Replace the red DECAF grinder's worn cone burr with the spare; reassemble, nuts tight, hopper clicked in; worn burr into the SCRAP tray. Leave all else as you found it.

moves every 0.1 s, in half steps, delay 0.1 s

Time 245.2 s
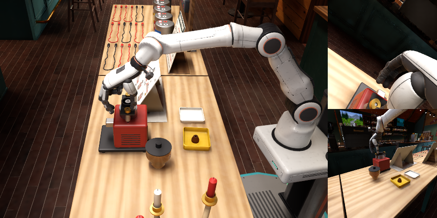C536 R461688513502600500400502493061t516513678i534595678m509595678r486557594l469556584e595613522

R479480518t510547492
R470464502t506549491
R513470491t510544489
R569494496t498501500
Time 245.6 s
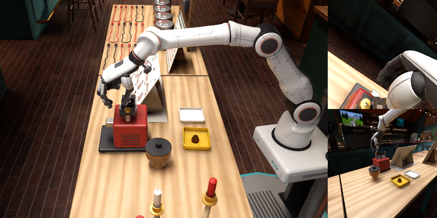C536 R458683517500600500400500493023t528551673i534595678m509595678r486557594l469556584e594614524

R564510500t492480506
R524528499t492475507
R494530494t495483504
R488520490t497489502
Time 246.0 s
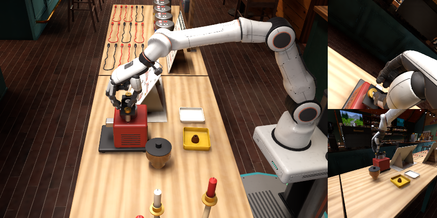C536 R467685516499600500400499494026t524548674i534595678m509595678r486557594l469556584e603608523

R492522476t497489502
R492522464t499491502
R483522468t503492502
R471522482t506493502
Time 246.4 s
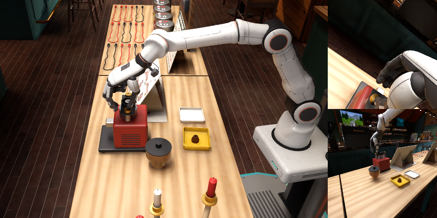C536 R465685512500600500400500494035t516539675i534595678m509595678r486557594l469556584e600610522

R472522503t508496502
R480522525t509501501
R493524538t507507500
R500520538t502510500
